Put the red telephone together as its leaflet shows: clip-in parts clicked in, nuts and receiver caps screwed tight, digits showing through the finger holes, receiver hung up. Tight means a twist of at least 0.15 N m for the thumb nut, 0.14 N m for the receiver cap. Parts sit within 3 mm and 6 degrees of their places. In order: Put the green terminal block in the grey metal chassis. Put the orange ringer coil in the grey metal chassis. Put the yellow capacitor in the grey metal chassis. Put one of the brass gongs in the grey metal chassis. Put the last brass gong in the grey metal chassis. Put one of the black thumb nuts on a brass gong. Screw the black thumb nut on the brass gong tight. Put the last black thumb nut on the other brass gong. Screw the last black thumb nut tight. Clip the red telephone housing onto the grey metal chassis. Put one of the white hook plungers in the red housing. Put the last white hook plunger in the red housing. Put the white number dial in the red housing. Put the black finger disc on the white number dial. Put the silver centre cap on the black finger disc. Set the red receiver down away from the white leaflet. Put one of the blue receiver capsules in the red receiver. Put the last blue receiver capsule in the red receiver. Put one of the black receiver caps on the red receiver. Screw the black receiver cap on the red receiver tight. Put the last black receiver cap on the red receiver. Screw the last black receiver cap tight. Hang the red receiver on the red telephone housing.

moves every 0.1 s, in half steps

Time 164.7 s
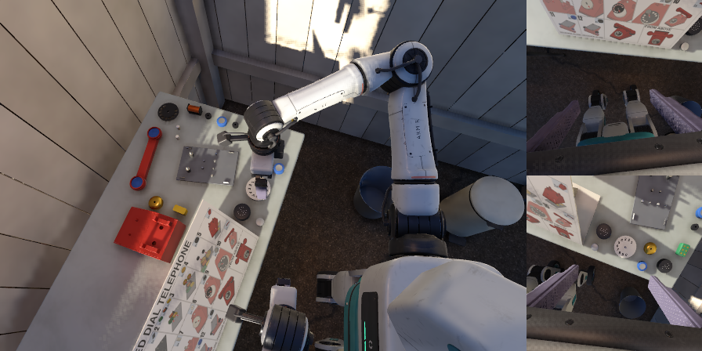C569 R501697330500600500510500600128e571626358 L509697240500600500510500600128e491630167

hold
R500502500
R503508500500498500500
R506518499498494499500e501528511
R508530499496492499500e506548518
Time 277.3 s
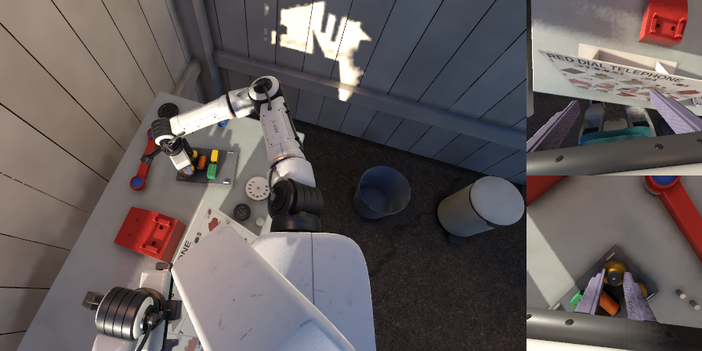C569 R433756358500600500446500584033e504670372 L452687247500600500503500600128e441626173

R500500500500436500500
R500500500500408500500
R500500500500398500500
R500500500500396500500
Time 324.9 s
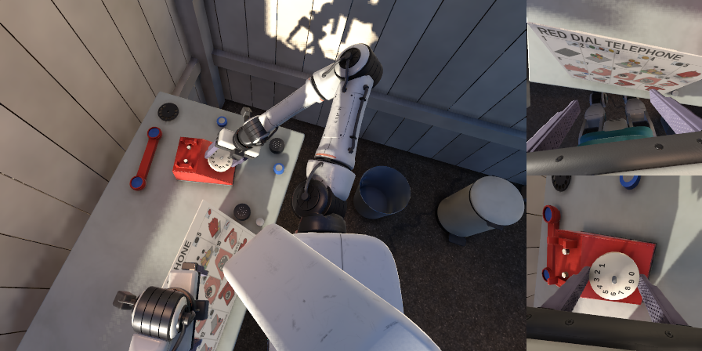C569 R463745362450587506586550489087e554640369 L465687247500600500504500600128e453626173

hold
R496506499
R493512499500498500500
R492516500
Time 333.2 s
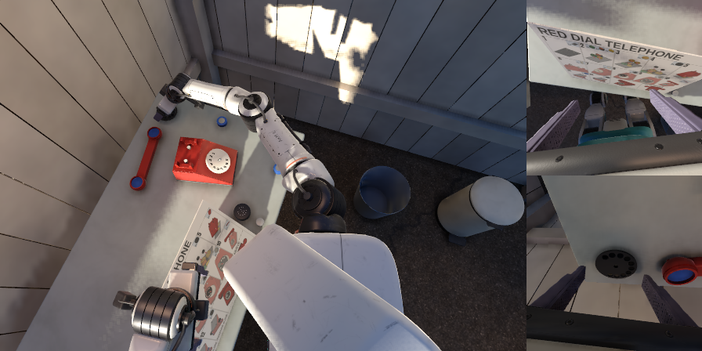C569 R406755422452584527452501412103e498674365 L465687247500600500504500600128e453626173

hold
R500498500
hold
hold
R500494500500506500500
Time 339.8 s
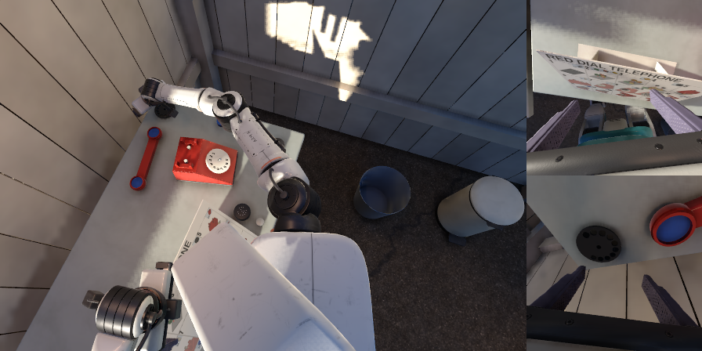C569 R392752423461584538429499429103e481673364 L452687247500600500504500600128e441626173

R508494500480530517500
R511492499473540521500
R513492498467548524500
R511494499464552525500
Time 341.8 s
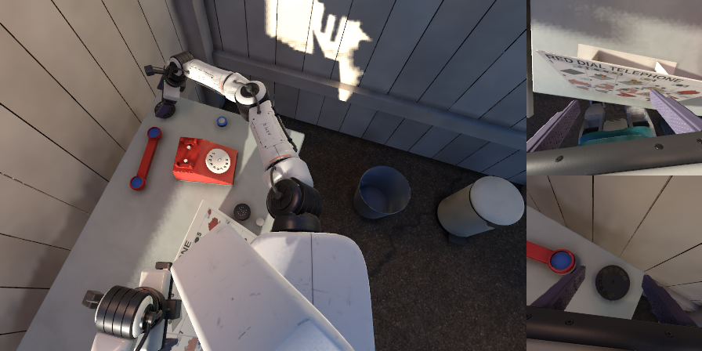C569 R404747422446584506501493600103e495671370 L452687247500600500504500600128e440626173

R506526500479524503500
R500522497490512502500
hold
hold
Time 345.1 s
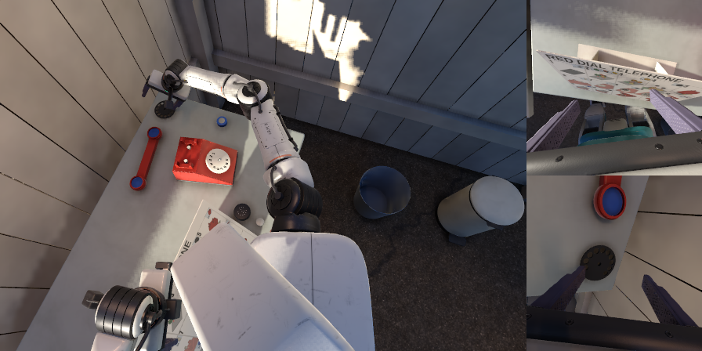C569 R402748425449584521416447508103e497671370 L452687247500600500504500600128e440626173

R500498500535446485500
R500498500535446485500
R500498500535444485500
R500498500535444485500
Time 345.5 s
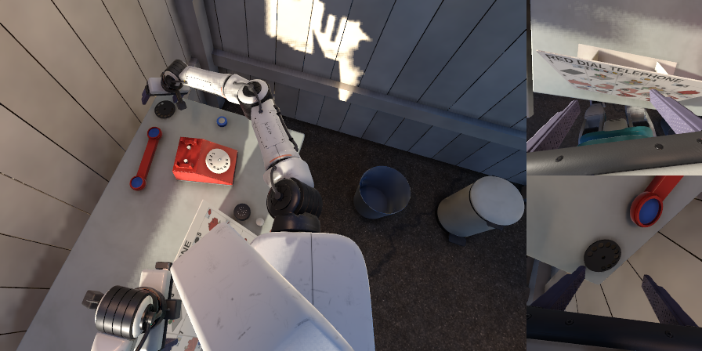C569 R402748425450584521417461460103e497671371 L452687247500600500504500600128e440626173

R500496500535444485500
R500496500535444485500
R500498500533444487500
R499502501532446486500
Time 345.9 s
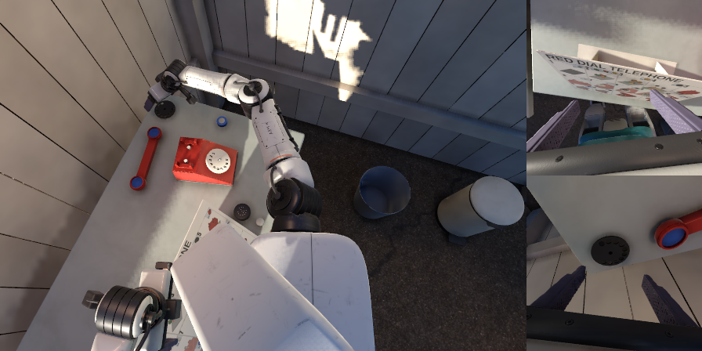C569 R402747425449584522441484421103e497670371 L452687247500600500504500600128e440626173

R500512503526458489500
R500520500517472493500
R501516499508486497500
hold
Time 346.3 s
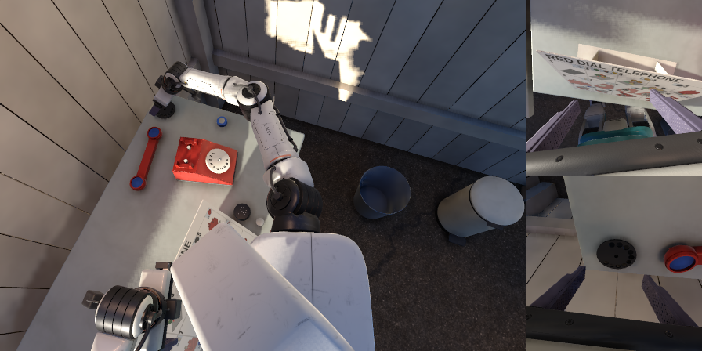C569 R402750425450584522460500408103e496672370 L452687248500600500504500600128e440626173

hold
hold
R499532501
R499562501
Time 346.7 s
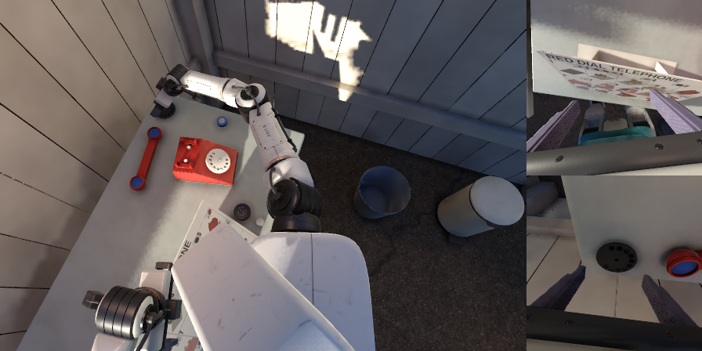C569 R402752425450583522460500408103e495673369 L452687247500600500504500600128e440626173

R497554500
R499526501
R500512500
R500510500
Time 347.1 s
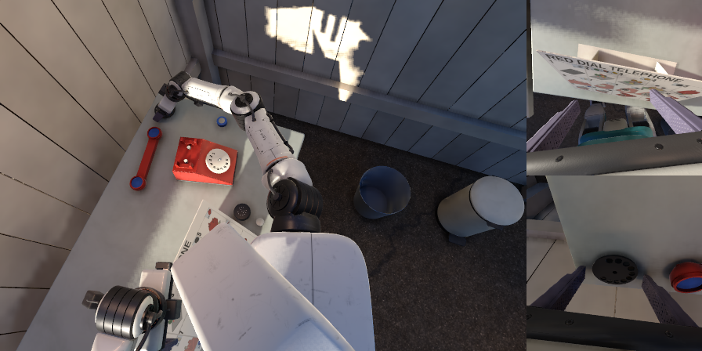C569 R402761425450584522460500408103e492678367 L452687247500600500504500600128e440626173

R500506500
hold
hold
R500500500501500499460
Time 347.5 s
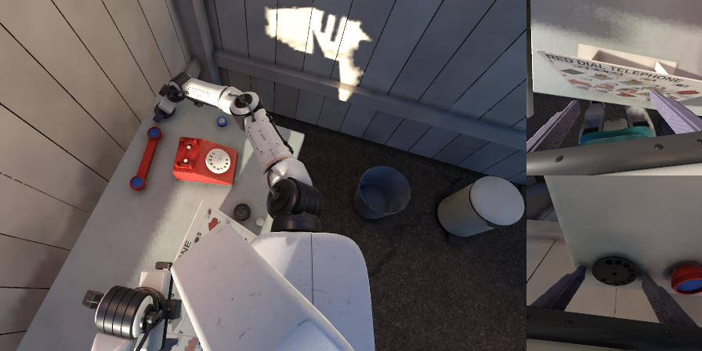C569 R402761425450584522460500408103e491678367 L452687247500600500504500600128e440626173

R500500500501500499460
R500500500500500500460
hold
hold
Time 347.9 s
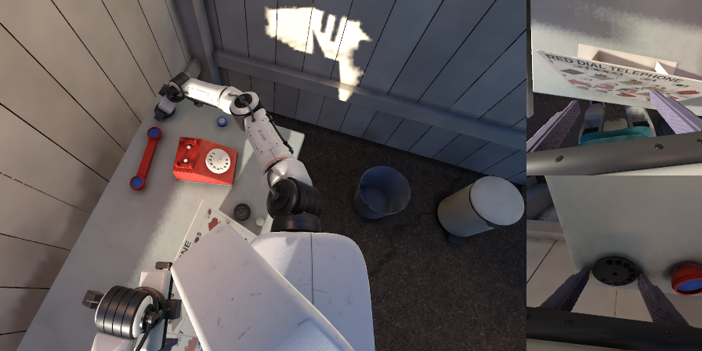C569 R402761425450584522460500408081e491678367 L452687247500600500504500600128e440626173

R500500500500500500460
R500500500500500500490
R500500500500500500490
R500500500500500500490
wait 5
R501470499
R504436496500498503500
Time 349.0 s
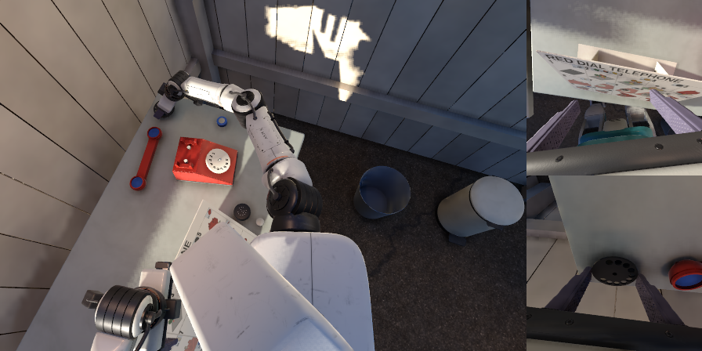C569 R402757425450583523460500408080e493677368 L452687248500600500504500600128e440626173

R520414483500496506500
R536410465501494511500
R553422450501492511500
R562436437501490511500
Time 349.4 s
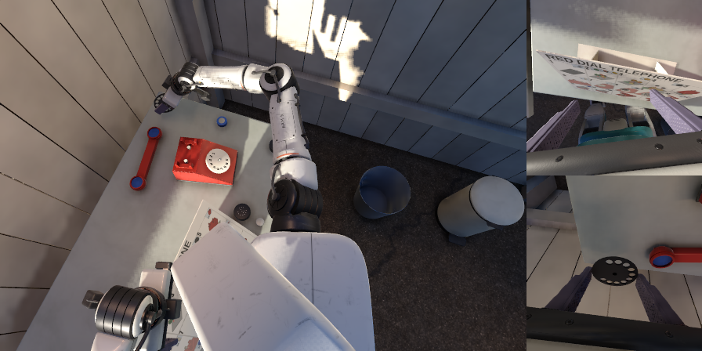C569 R411739417443579522464499407080e512661374 L452687248500600500504500600128e440626173

R568452430501490514500e594410501
R575462428501490514500
R578470428502490515500
R578474425502490515500e578434473
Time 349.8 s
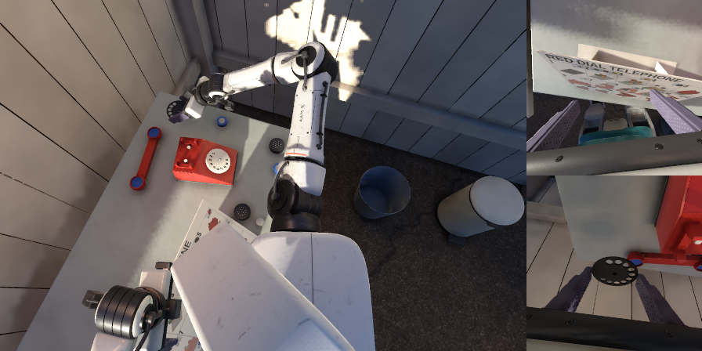C569 R428731402433572519471498404080e530641373 L452687248500600500504500600128e440626173

R571478427501490514500e591474471
R563480433501490514500
R564480434502490515500
R573480428504490514500
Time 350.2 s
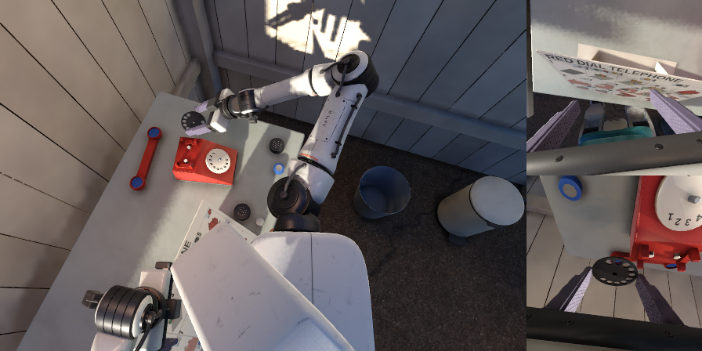C569 R443726387424563516478497403080e552641365 L452687248500600500504500600128e440626173

R577480424504490514500
R577480424504492517500
R573486428504492514500
R566494436503492511500
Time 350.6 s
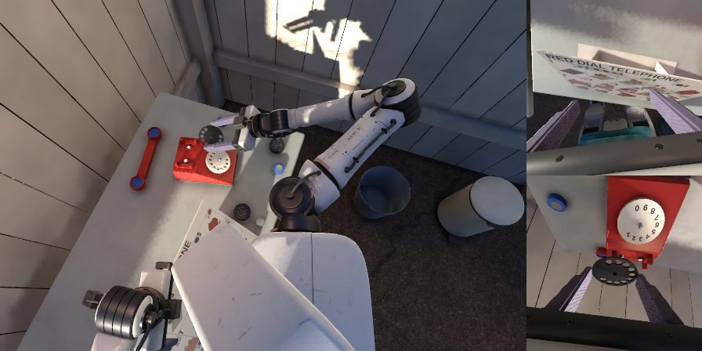C569 R459722371417554513483498401080e574643349 L452687247500600500504500600128e440626173

R561504442503492511500
R544534454503494511500e523510472
R524566468503494511500e504542504
R499576486e487560526
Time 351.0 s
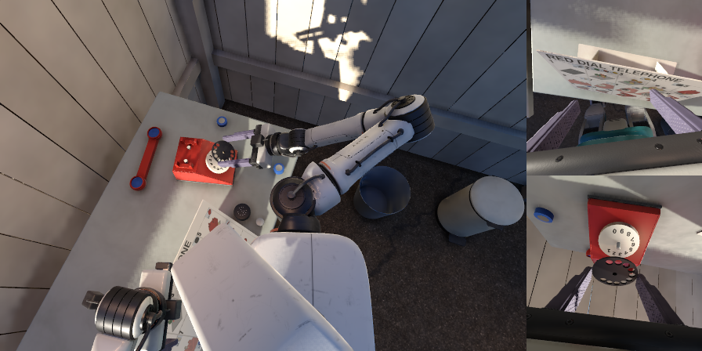C569 R467731362412546511487499401080e580647342 L452687247500600500504500600128e440626173

R484566497501498501500e478556534
R487542499e480532525
R496518502500500500500
R501504501500500500500
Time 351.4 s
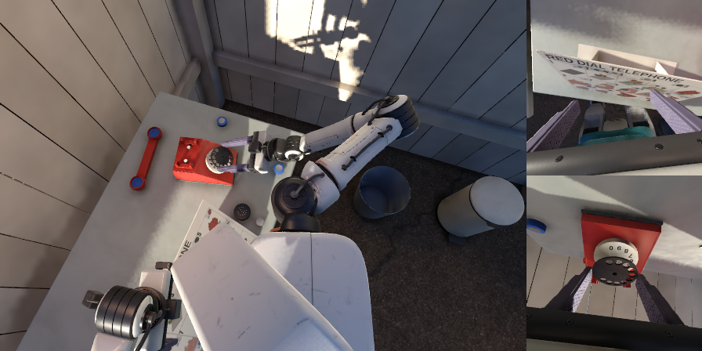C569 R465739362411545511488500401080e577655347 L452687247500600500504500600128e440627173

hold
R500500500
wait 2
R495506503500502500500
R489512503e501524499
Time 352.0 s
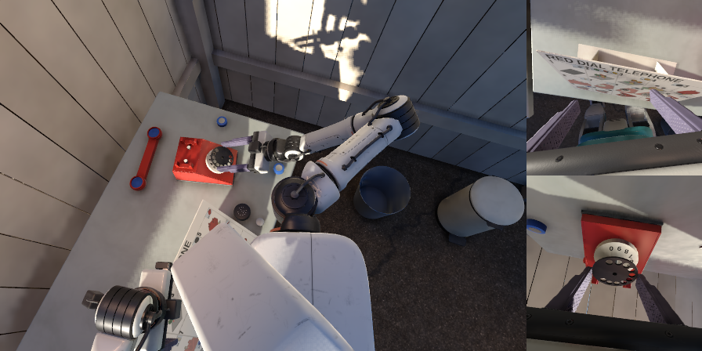C569 R465739362411545511488500401080e577656346 L452687247500600500504500600128e441627173

R487516502500502500500e497524503
R489516501e489520509
R490518499e488518511
R489524501e488520511
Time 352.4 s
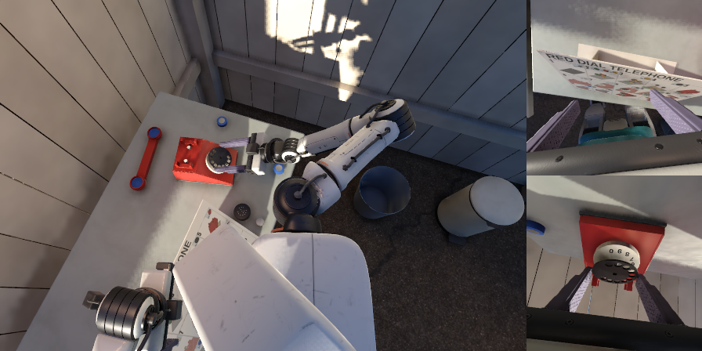C569 R462741362411544513486500401081e576660348 L452687247500600500504500600128e440626174

R490528502e489514512
R489530503e488514513
Re486516512
hold
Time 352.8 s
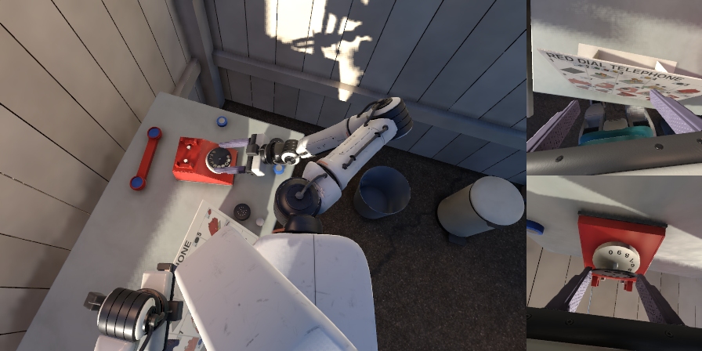C569 R462741362410542513486501401081e574660349 L453687247500600500504500600128e440626174

hold
hold
R497514503e492494509
R504502501e491476510
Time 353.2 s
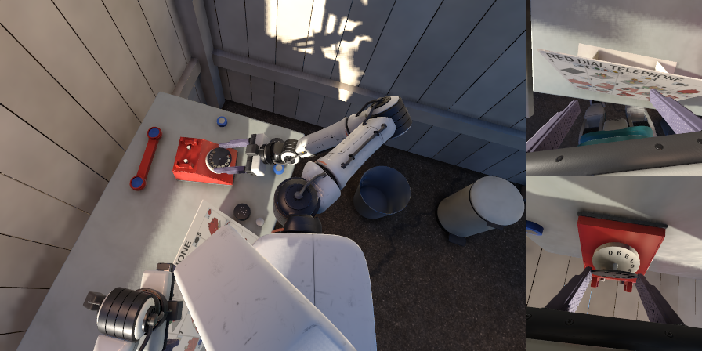C569 R462742362411543512486500401080e574658350 L452687247500600500504500600128e440627173

R506490500e491466510 Le500498500
R510480498e490466508
hold
hold
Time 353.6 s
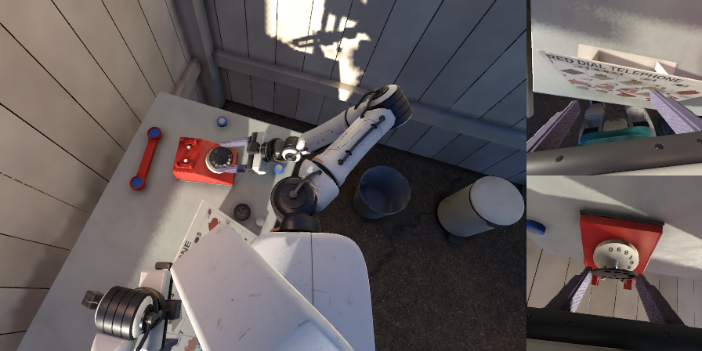C569 R463740362412545512487500401080e572652352 L452687247500600500504500600128e440626173

hold
hold
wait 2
R501500501
R504500501
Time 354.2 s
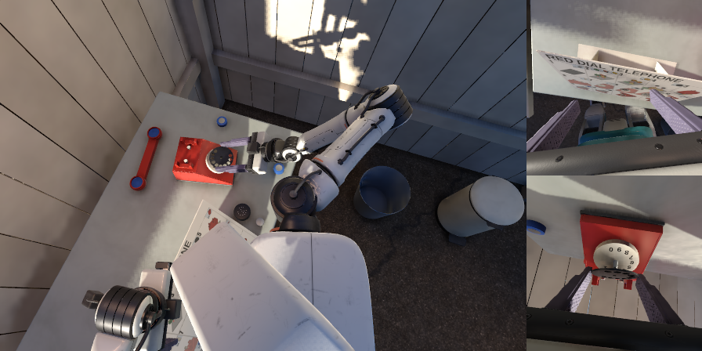C569 R463740362412545512487500401080e572652352 L452687248500600500504500600128e440626173

hold
R500500500
hold
hold
R501498501501500511500
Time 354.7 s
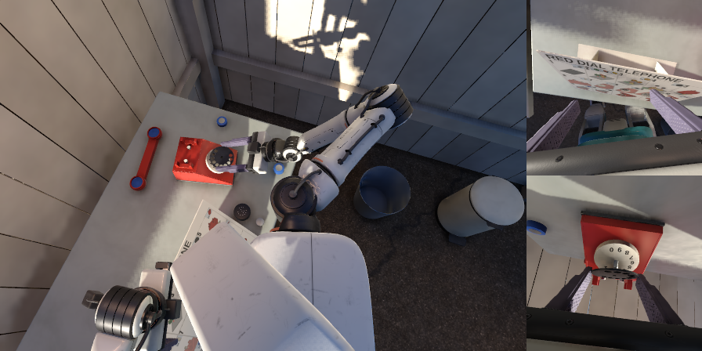C569 R464739362411544512486500401080e572652352 L452687247500600500504500600128e440626173

R503492500501498520500e478500521
R500484500501494520500e418464564
R500490500501496517500e348446600
R501504499501502514500e347484583
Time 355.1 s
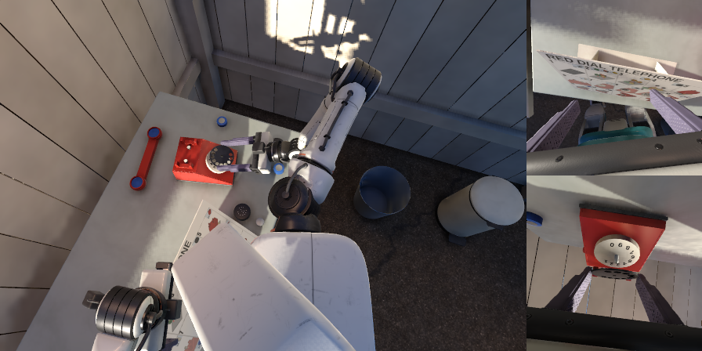C569 R464738362406532509490498401080e554645365 L452687247500600500504500600128e441626173

R503506500501504514500e399516546
R504498501501502517500e429526528
R504492501503500524500
R503494500503498530500
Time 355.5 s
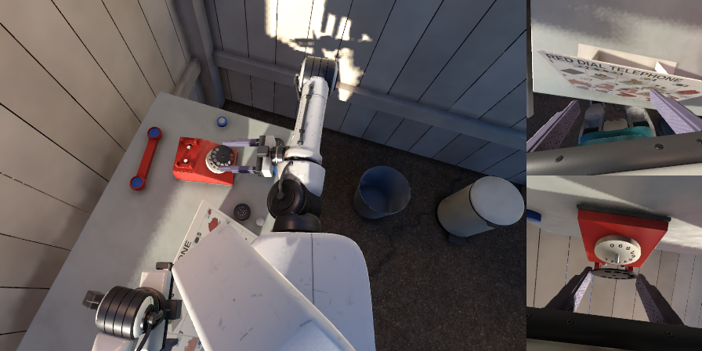C569 R465737362403520511489498401080e533651373 L452687247500600500504500600128e441626173

R497504500501498525500
R492512500500500518500
R492508500501502511500
R496504499
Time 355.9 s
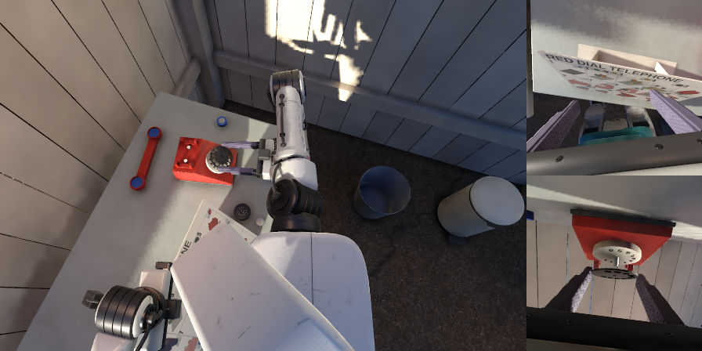C569 R464739362401505510490497401080e517664374 L452687248500600500504500600128e440626173

hold
hold
hold
R499504501500498500500
R496510502
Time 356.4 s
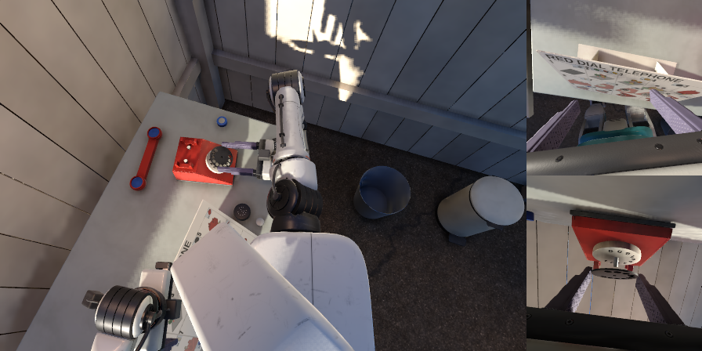C569 R464739362401505510490497401080e516665374 L452687247500600500504500600128e440626173

R493516499500498500500e494514497
R490518499e494516497
R493516502e494514497
R489522503e494514497
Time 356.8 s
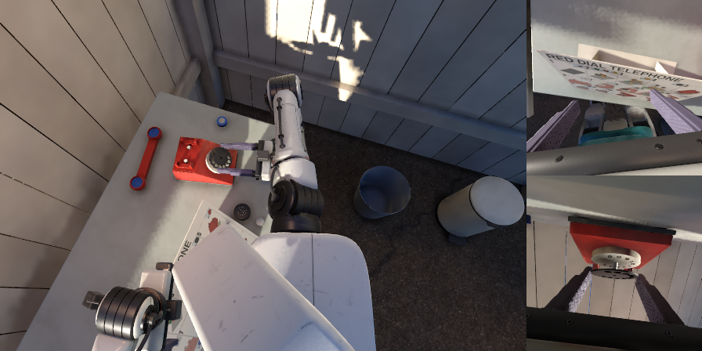C569 R463741362400503509491498400080e515668374 L452687247500600500504500600128e440626173

R486526504e497514497
R487520502e499508499
hold
R494508500
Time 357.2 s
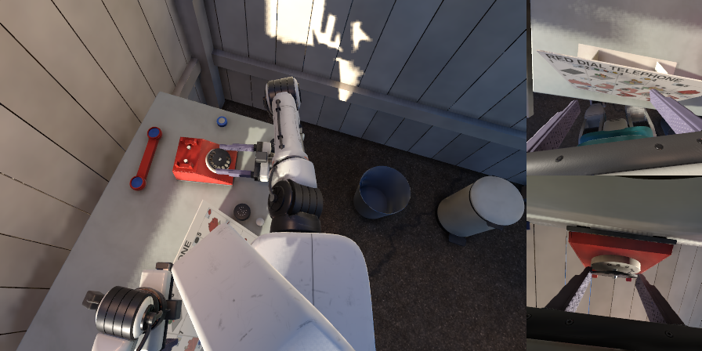C569 R462744362400503509491498400080e514670373 L452687247500600500504500600128e440626173

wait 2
R496506502
R499504501499500499500
R499502501
R501500501500500500519
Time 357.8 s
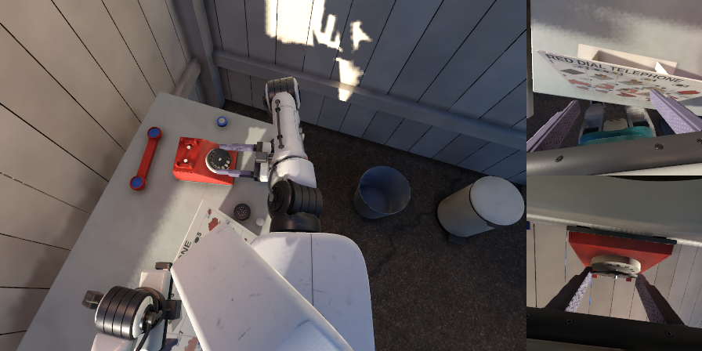C569 R462744362400503509491498400080e514670373 L452687247500600500504500600128e440626173

R501498501e510498501
hold
hold
hold
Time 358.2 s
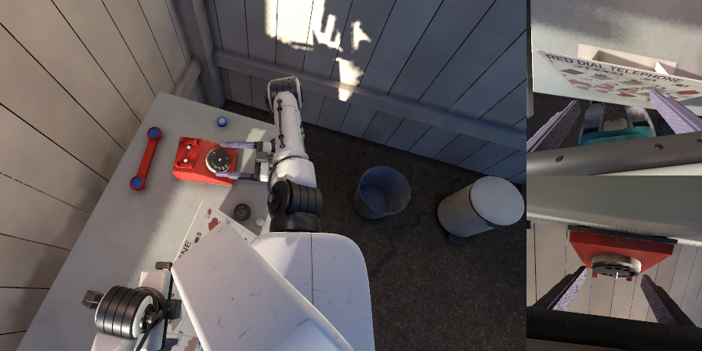C569 R462744362400503509491498400099e515670374 L452687247500600500504500600128e441626173

hold
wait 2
R508484500
R518466498
R520448496
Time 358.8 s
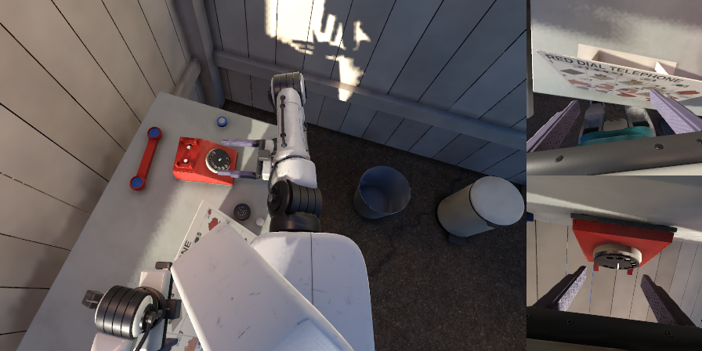C569 R464740362401504509490498400099e517666374 L452687248500600500504500600128e440626173

R514438496
R506442500e528440501 Le500498500
R503454500
R501476499
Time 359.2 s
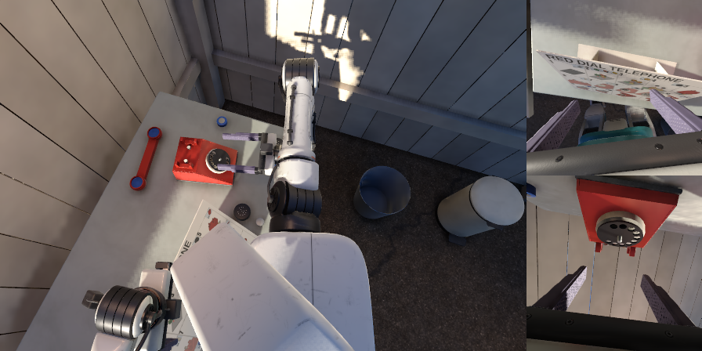C569 R466727362401504510490498400099e524653375 L452687247500600500504500600128e440626173

R499492499
hold
hold
B499500499
B493500490
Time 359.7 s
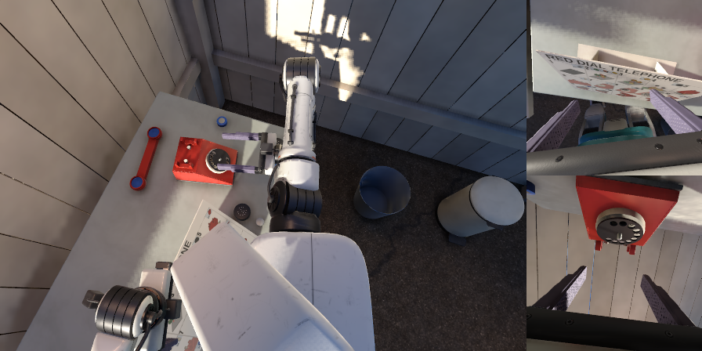C569 R466727362401503510490498400099e524652374 L452687248500600500504500600128e441626174

B481500474
R506500502 B469501457
B460502444
R504498501 L504498501 B456503438
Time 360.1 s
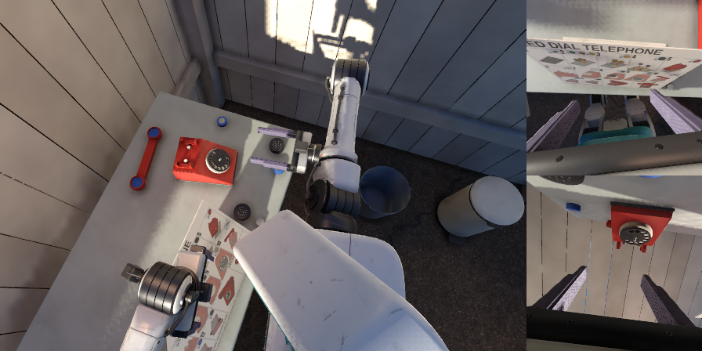C569 R499727368403503523476498403099e553652373 L469687257500600500518500598128e446626183

B456503438
R500500500 L500500500 B461502445
B470501458
B483501475
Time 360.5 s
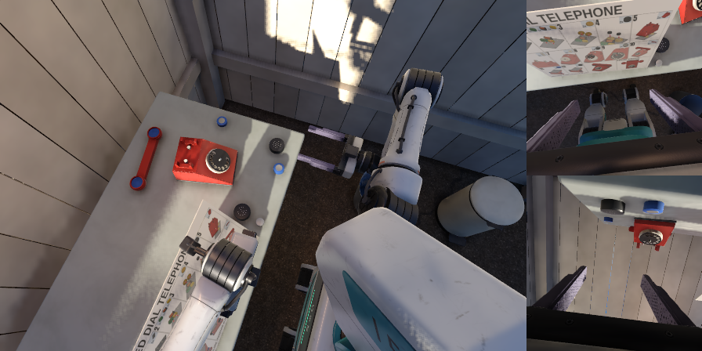C569 R535727369407503538462498407099e592652365 L489687264500600500533500595128e455626196

R494500499 L494502499
R492500498
hold
hold
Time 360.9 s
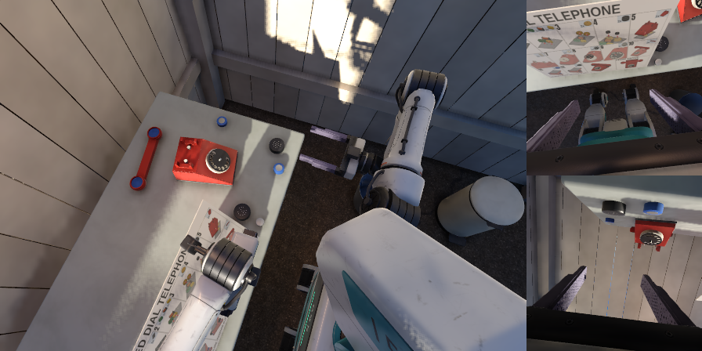C569 R535727369408503538462498408099e595652363 L488687264500600500533500594128e455626196

hold
hold
hold
R480494491486500498460
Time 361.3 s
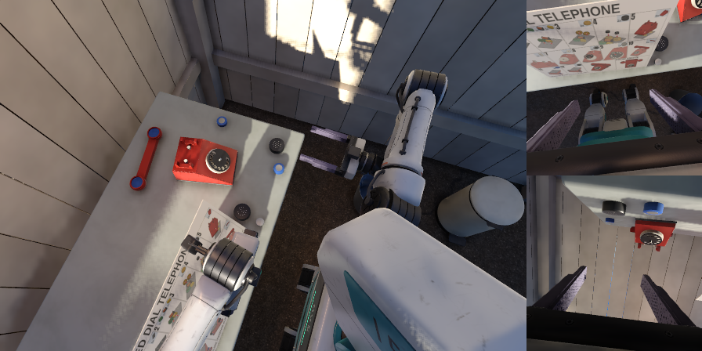C569 R535727369408503538462498408099e595652364 L488687264500600500533500594128e455626196

R459490479469498497460
R445494472458498496460
R440504468450498494500
R440508468446500493460
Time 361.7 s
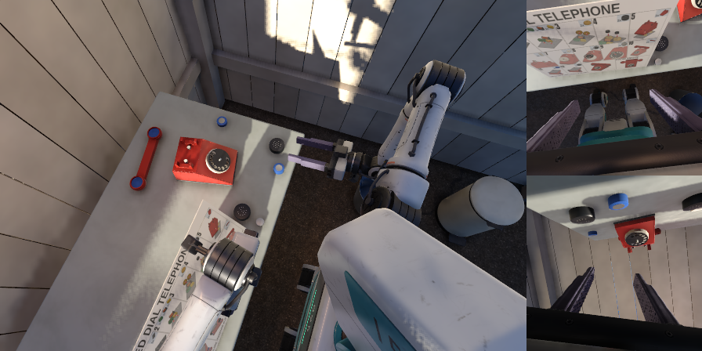C569 R523727362408520534461467414061e598643361 L488687264500600500533500594128e456626196

R444508470446502493470
R448508469446504493500
R452510471447504491500
R453510472448506489500
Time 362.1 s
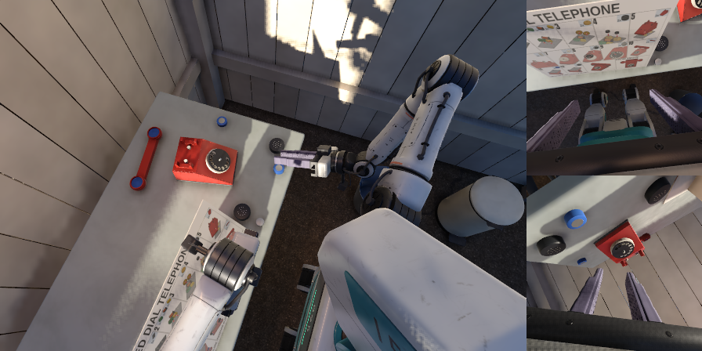C569 R511728356411537525456438435042e600637359 L488687264500600500533500594128e456626196

R455510473448508489500
R458512472449510487500
R461512471449512487500
R460510468449514486500
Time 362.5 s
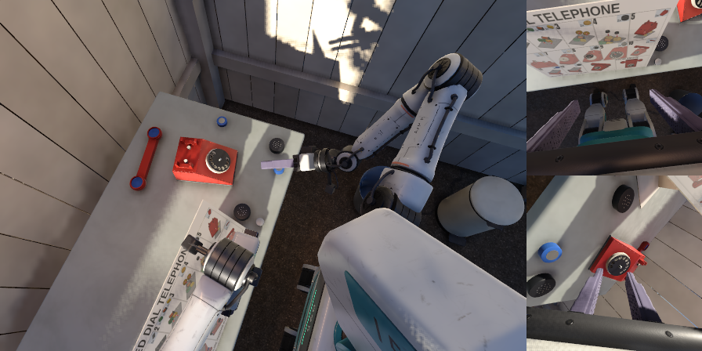C569 R503731351416552516446424463042e601636358 L488687264500600500533500594128e456626196

R460510468449516486500
R463510465450516484500
R466510464451518482500
R469512462451520482500
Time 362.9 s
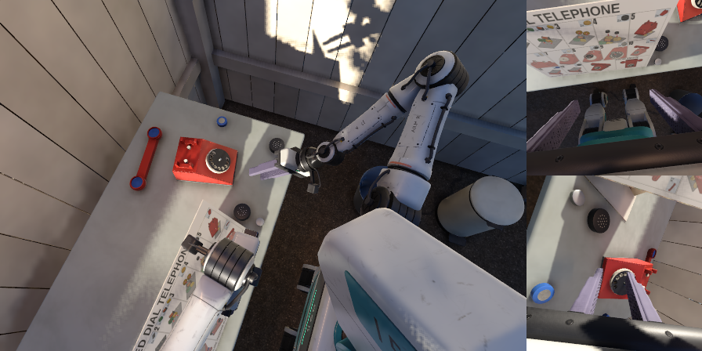C569 R493733342426567502433426504042e596637361 L488687264500600500533500594128e456626196

R469512457454520481500
R473510453455522479500
R480510447455524479500
R492510446455524477500
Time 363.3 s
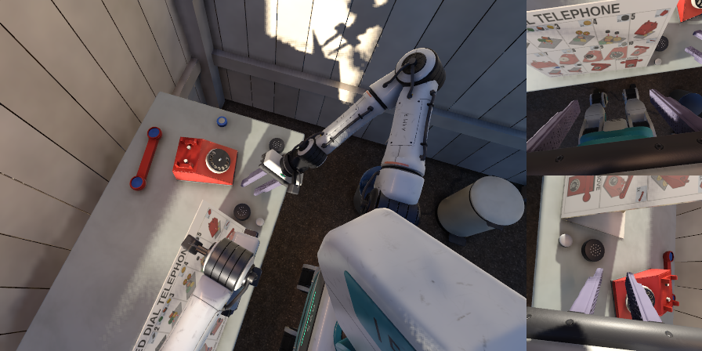C569 R489735331436576489427444539042e587639365 L488687264500600500533500594128e456626196

R504510443456524475500
R517512439457526474500
R524514438461524475500
R521518450470520479500
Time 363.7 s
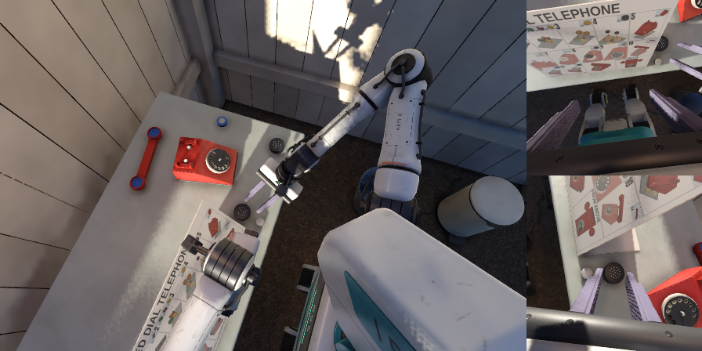C569 R492738318448582476429474565042e582641366 L488687264500600500533500594128e456626196

R517520464477514483500
R514520469481512485500
R513520471483512485500e509548504
R511528481486510487500e481512507
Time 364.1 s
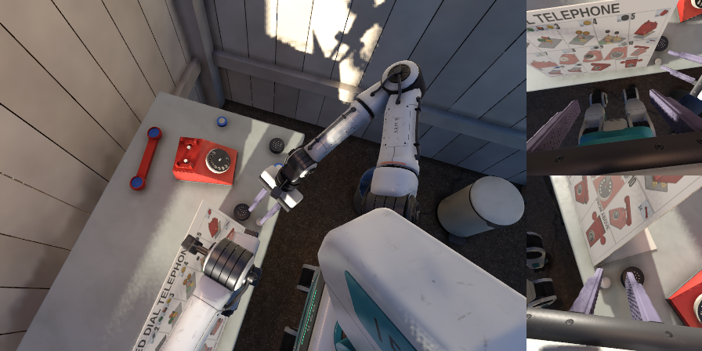C569 R495743312455583468434492574042e583651367 L488687264500600500533500594128e456626196

R508540488487508490500
R503542488489506491500
R502524492494504495500
hold
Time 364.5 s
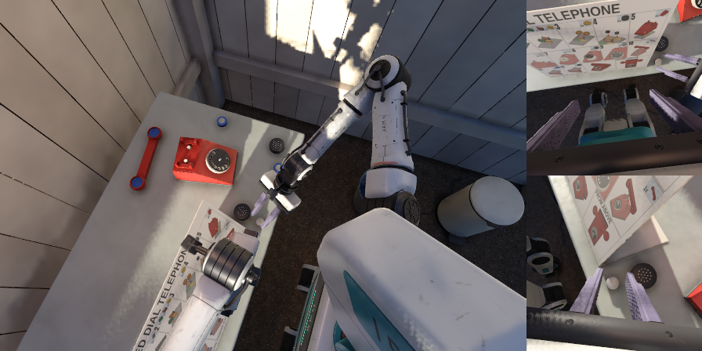C569 R496750310458584465437501577042e573648369 L488687264500600500533500594128e456626196

R500500500
hold
hold
hold
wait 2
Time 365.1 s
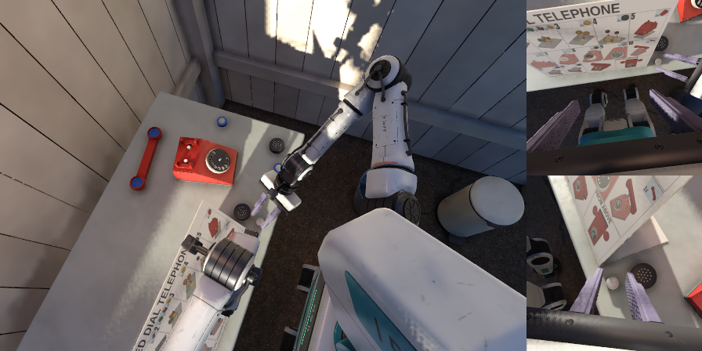C569 R496750310458584465436500577042e573648369 L488687264500600500533500594128e456626196

R498498499
hold
hold
R500500500500500500506
R500498500500494500500
